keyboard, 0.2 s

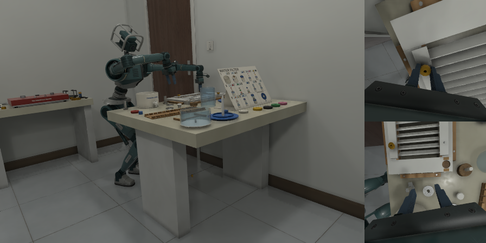R -86 141 1998, 19 95 23, 76 0 -65, 48. L 156 263 2389, 0 100 0, 16 0 -99, 25. Base. Camera 1055, -1 22 97, 100 6 0

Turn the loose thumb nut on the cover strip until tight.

L> e18 x24
